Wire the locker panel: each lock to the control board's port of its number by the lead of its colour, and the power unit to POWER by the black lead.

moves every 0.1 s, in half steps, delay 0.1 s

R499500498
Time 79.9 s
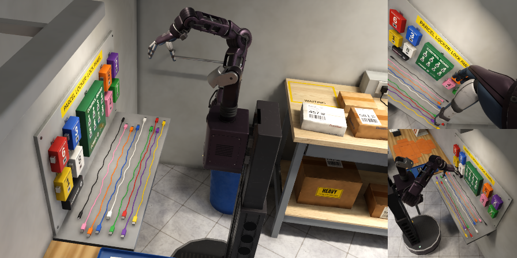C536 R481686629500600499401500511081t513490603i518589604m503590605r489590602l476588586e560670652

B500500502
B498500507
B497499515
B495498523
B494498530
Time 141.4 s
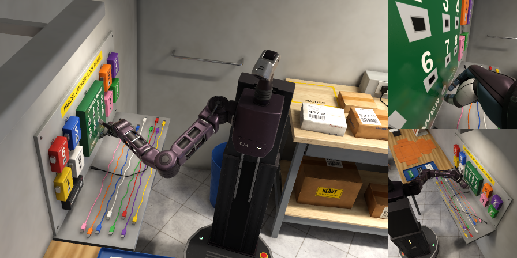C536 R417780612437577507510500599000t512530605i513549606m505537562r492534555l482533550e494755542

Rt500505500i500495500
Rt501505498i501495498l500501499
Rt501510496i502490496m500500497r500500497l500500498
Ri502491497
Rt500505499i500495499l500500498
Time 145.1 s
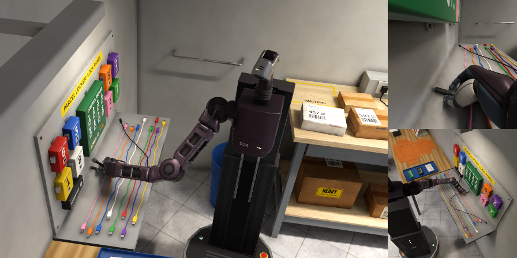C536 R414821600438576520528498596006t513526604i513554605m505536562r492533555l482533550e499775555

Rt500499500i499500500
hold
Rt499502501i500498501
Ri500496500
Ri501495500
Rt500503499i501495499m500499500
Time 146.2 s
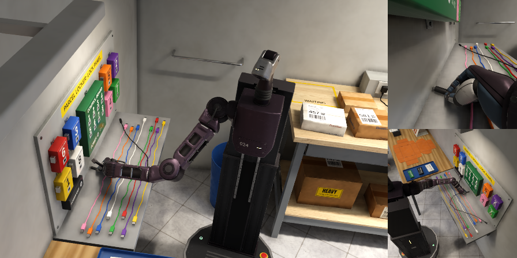C536 R413821600438576520528498596000t514531604i514546605m505537559r492534553l482533548e499775555

Ri500496499
Rm500500498r500501498l500501498
hold
hold
R504496500
R509490499
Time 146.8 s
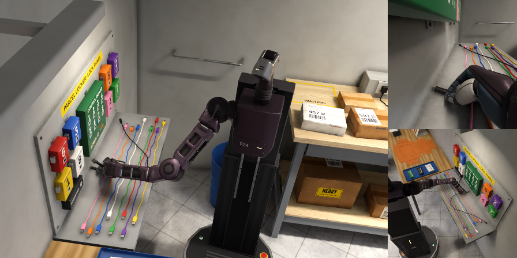C536 R413821600438576520528498596000t513531604i514547605m505537556r492535550l482534545e499775555

R516482499e508490479
R524474497e515488472
R530470495
R531472497
R525478499
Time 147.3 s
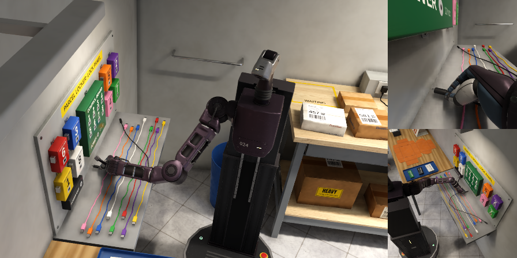C536 R418816599437576519528498596000t513531604i514547605m505537556r492535550l482534545e504773548

R519484500
hold
hold
hold
R507490503
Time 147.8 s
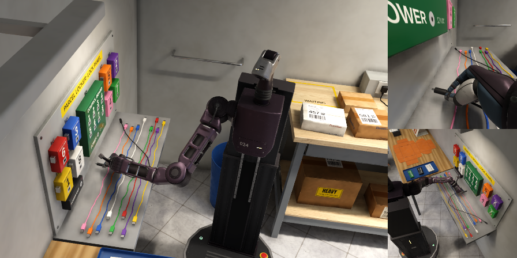C536 R421813599438576520528498596000t513531604i514547605m505537556r492535550l482534545e506772546

R514480508500498500500
R522466512500494500500
R529452517500490500500
R536440520498488501500
R541432524498488501500
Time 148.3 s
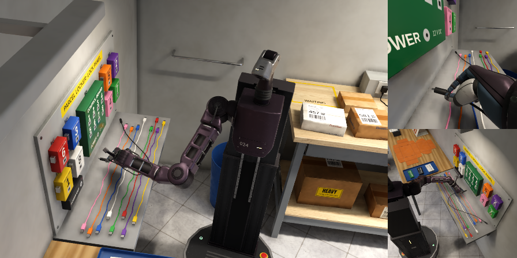C536 R427804602436576515521499598000t513531604i514547605m505537556r492535550l482534545e509768540

R537428526500490500500
R532428525500490500500
R523430521499492498500
R514434519499494498500
R501442516
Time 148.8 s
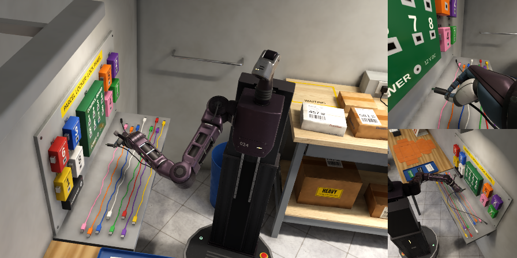C536 R433786608436576509513500599000t513531604i514547605m505537556r492535550l482534545e509762536

R491452512
R487464510
R488474507
R488486503
R491494501
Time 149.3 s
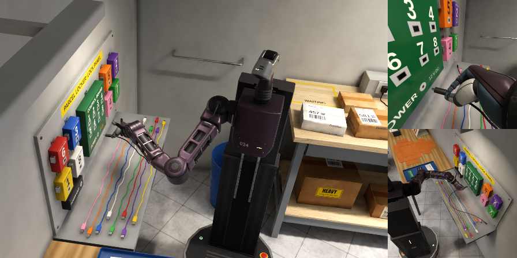C536 R430778610436576509513500599000t513531604i514547605m505537556r492535550l482534545e503757536

R496498500
hold
hold
hold
R497502502
R489504502
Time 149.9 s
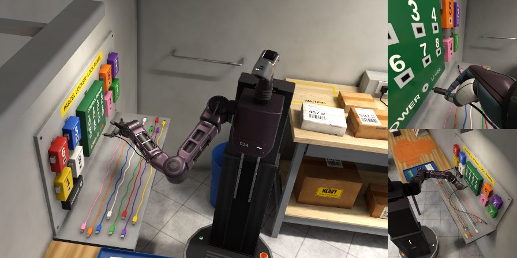C536 R429778610436576509513500599000t513531604i514547605m505537556r492535550l482534545e503757537

R483504503
R482504504
R485502502
R492500503
R497498499
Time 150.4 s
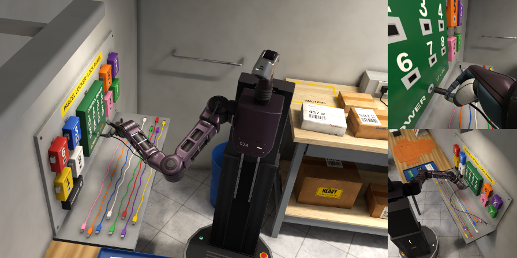C536 R424779611436576509513500599000t513531604i514546605m505537556r492535550l482534545e500757539

R498498501
R497498499t500498501i500504501m500500503r500499503l500499502
R496500500
hold
Rm500500502r500500502l500500501
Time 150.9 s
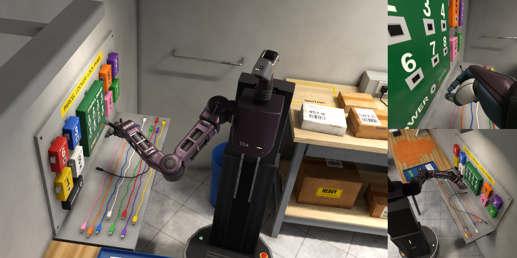C536 R423779611436576509513500599000t513531604i514548605m505537559r492534553l482533547e499757539

Rm500500504r500500503l501499503
Rm500500503
R502504496t500491500i499509500
R502514492500502500500
R501530483500506500500
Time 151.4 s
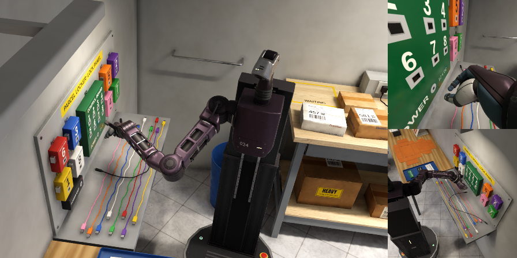C536 R423780610436576509514500599008t513525604i513554606m505537562r492534556l483532550e500758539

R502548473500508500500
R502564461502510499500
R503576456503514501500
R502582454501514502500
R502582458500512500500
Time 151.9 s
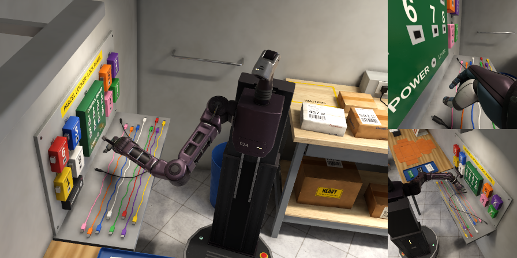C536 R423797601437576517524498597012t513522604i513557606m505537562r492534556l483532550e506765540

R502574468500510500500
R501564478500506500500
R502548487500504500500
R504534495
R502518499
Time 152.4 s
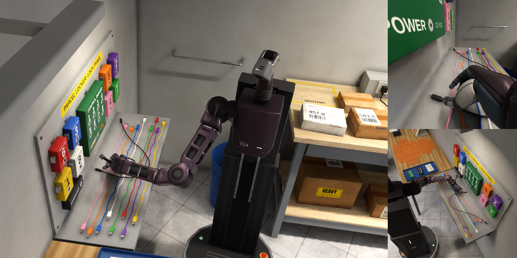C536 R423813596438576521529498596012t513522604i513557606m505537562r492534556l483532550e508772544

R503508501
hold
hold
hold
R494504501
R484510505
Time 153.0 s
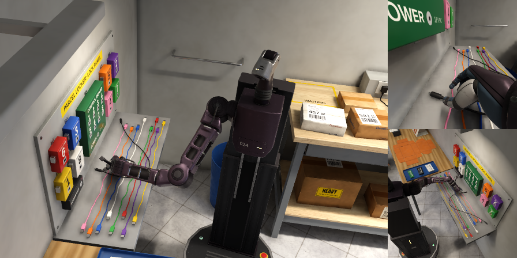C536 R423814596438576520529498596012t513522604i513557606m505537562r492534556l483532550e508773545

R475516509
R470520509
R472522508
R481522507
R490518504
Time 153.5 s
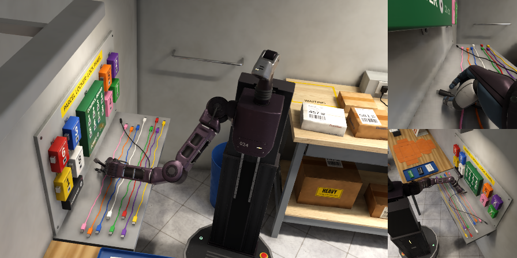C536 R416820598438576521529498596012t513522604i513557606m505537562r492534556l483532550e501774553

R497512502
hold
hold
hold
Rt499505500i500495500
hold
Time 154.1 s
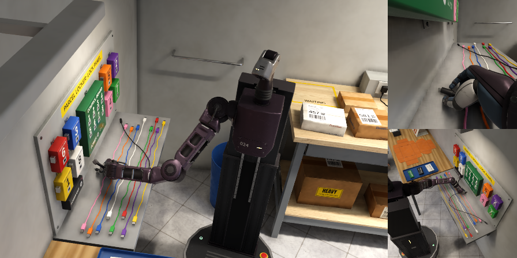C536 R415821598438576520529498596011t514523604i513556606m505537562r492534556l483532550e501775554

Ri500494500
R503500501501502502500t498504500i500494500
Rt498504500i500494500
R502502499500500500500t498505500
Rt499504499i501494498
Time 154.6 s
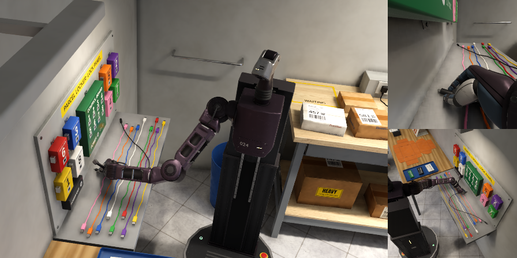C536 R415821598438575521530498595003t514527605i513550607m505537562r492534556l483532550e501775554

Rt500509497i502489496m500500498r500500498l500501499
Rt500513495i503486494m500500497l500500498
Rr500500497
R503500501t499514495i502486495m500500497l500500498
Rr500500498l501500498
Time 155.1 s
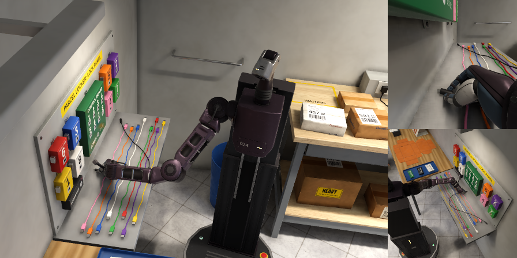C536 R415822598438576521529498596002t515528604i514548606m505537559r492533553l482533548e501775554

Rm500500497r500500498
Rr500500498l500500498
hold
Rm500500498r499500498l500500498
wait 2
R507494500t500513496i502487495m500501498r500501498l500501499
R512484500t500512496
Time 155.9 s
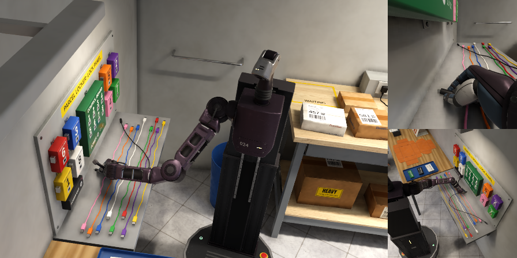C536 R415821598438576521529498596002t514528604i514548606m505537555r492533549l482533544e501775554

R519466500t500510497i501489496e513486471
R525452503500498500500t500507498i501493498r500501500l500501500e518480461
R531436509500494500500t500505498i501494498m500499502
R537424517498488501500t500506498r500501501l500500501
R539414528498484501500m500499503r500500502l500500502
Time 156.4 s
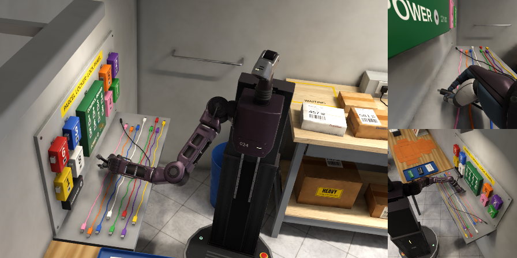C536 R421810599438576518526498596003t514527604i513548606m506537554r492535548l482534544e506770543

R538410535498482501500
R530412538500482500500
R522416536500484500500
R510424531500490500500
R500436523500494500500
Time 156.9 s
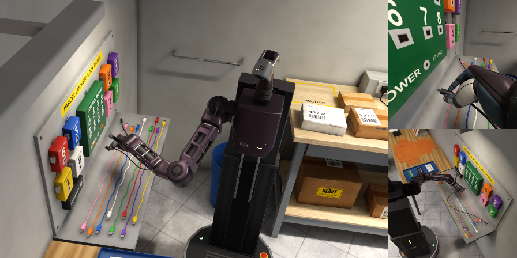C536 R428788607435575507512500599003t514527604i513548606m506537556r492535550l482534545e505761537

R492452517
R487466510
R487482506
R488492503
hold
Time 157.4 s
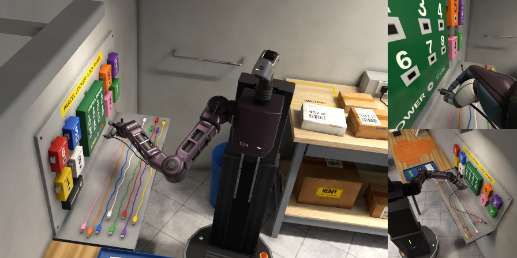C536 R425779610435576506510500600003t514527604i513548606m506537556r492535550l482534545e500758539

R498498501
hold
hold
hold
R498500501
R492500503
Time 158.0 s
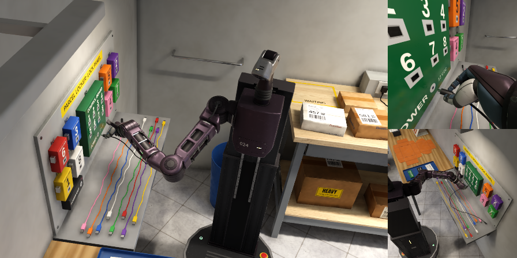C536 R424779611435575506510500599003t514527604i513548606m506537556r492535550l482534545e500757539

R489500505
R489500505t502507499i501494499m500500501r500500501l501499501
R492500505
R495498503
R498498501
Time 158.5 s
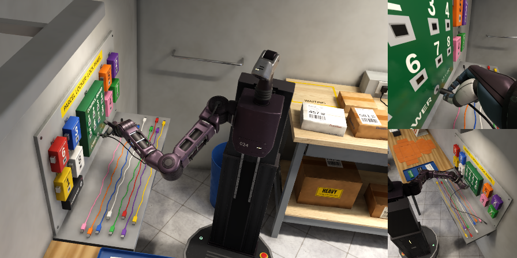C536 R421779612435575506510500599002t515528605i513549607m506537557r492535551l482533546e498757541

R499498498t499506498i501493497
hold
R498500501
R498500501
hold
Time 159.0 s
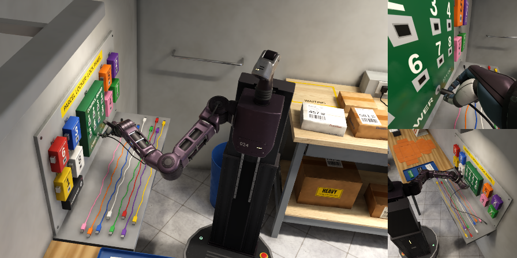C536 R420779612435576506510500599002t513528605i513548606m506537557r492535551l482533546e497757541

R500498500t502507498
Rt502508498i501492498m500500499r500500499l500501499
Rt502509497i501491497m500500498r500501498
Rt502510497i502490497l500500498
Rt502511497i502489496m500500498r500501498l500500498
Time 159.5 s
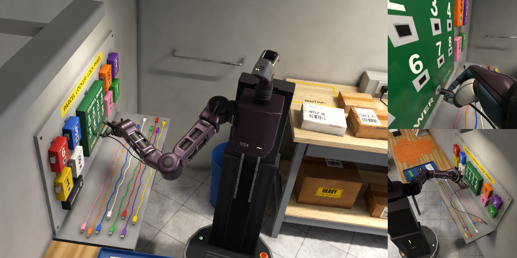C536 R420779612435575506510500599002t514528604i513548606m506537556r492535550l482534545e497757541

Rt502514495i502486494
Rt503520492i504480491m500501498l500501499
Rt503521492r499500499
R498498501
R496498500m500500499l500500499
hold
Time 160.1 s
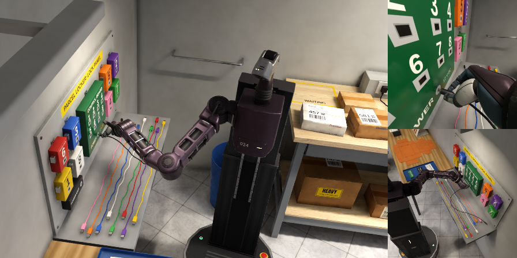C536 R420779612435576506510500599002t514529604i513548605m506538554r491536548l482535543e497757541

R493500500
R492500498
R492500498
R490500499
R490500499
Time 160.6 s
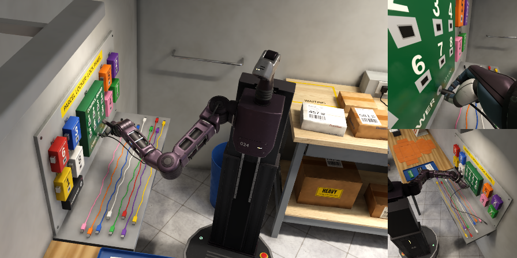C536 R419779611435576507510500599001t513529604i513548606m506538553r491536548l482535543e496757542

hold
R494500499
R497502499
R500502500
R501502502
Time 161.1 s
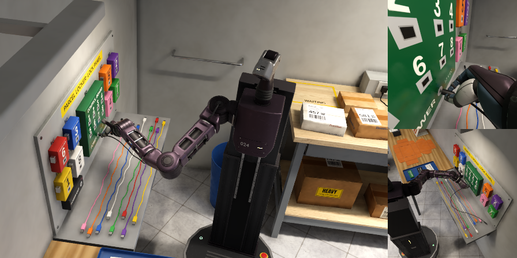C536 R419779612435576506510500599001t513529604i513548606m506538553r491536548l482535543e496757542

R503500501
Rt506520492r500501499
hold
hold
Rt502513495i502487495
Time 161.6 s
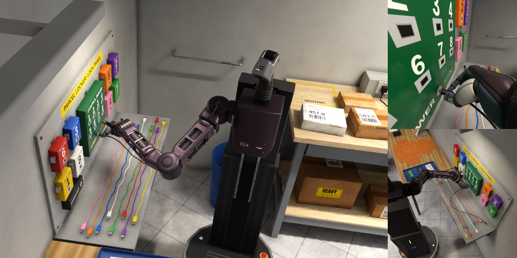C536 R419779612435576506510500600001t514529604i513548606m506538553r491536547l482535542e496757541

Rt500503499i500497499
Rt500498500i500501500
R503500501t500497500i499504500
R508500497500508500500t500494500i499507500m500500501r500499501l500500501
R516502495500516500500t500493500i500508500m500498503r500500503l501498502
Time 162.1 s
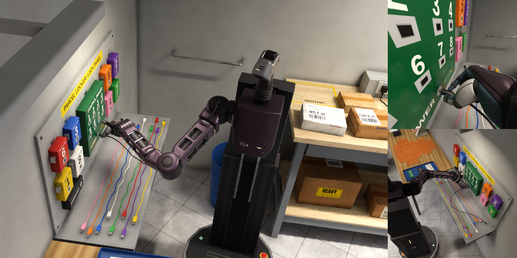C536 R420779612435575508512500599008t513525604i513552606m506538553r491536547l481535543e497757541

R521500492500524500500t500497500i500505500m500498504r500499504l500499503
R522500491502526499500t499500500m500500506r500497504l501498504
R515500493503520501500m500500505r500498504l500499505
R505500497501510502500m500500502r500499504
R503500501500504500500m500500502
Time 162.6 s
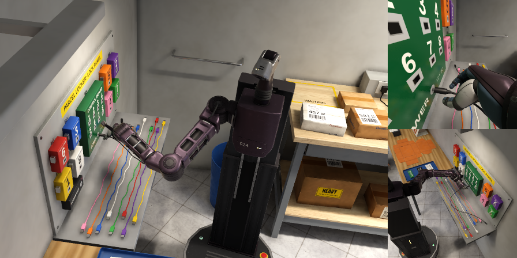C536 R423779610437575519529499596012t513522604i513557606m506536560r491533554l482532549e499757539

R503498501
R503498501r500500501
Rm499500501l501500501
hold
R501500502t500503499i500496499
R502500503t501511498i501488497m500501499r500500499l500501499
R502502503t500504500i500495500m500501501r500501500l500501500
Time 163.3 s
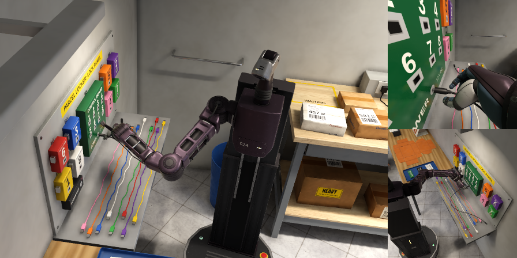C536 R423780611437576520529499596006t513526604i513552605m505536561r491534555l482533550e498757540

Rt500502501i500498501r500500501
Rt500501501i500499501m500500501r500500501
Rt500503500i500497500
Rt500504499i501495499r500500499
Rt501512496i502487496m500500498r500500498l500500498
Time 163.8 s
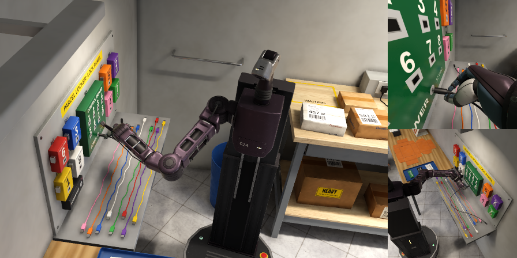C536 R423780611437576520529499596001t513529604i513548605m505537562r491534556l482533550e498757540

Rt501513495i502487494m500500497r500500497
Rt501510497i501490496l501500498
R500496500i502490496m500500497r500500498l501501498
Rt502511496r500500498
R497494499t502511496i502489496m500500497r500500498l500500498
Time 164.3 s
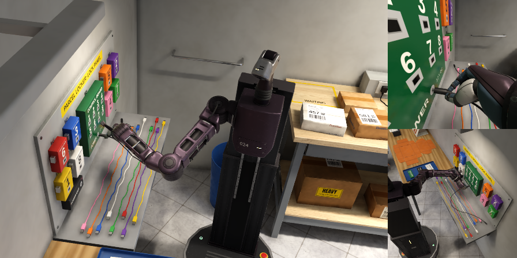C536 R423780611437576520529499596000t512531604i514546605m505537558r492534552l482534547e498757540

R494496499t502513495i502487494r500500498l500500498
R490496499t503515494i503484493m500500497r500500498
R486500500t503517493i503482492r500500498l500500498
R483502499t504519492i504479490m500500498r500501498
R478502499t505521490i505477488m500500498l500501498
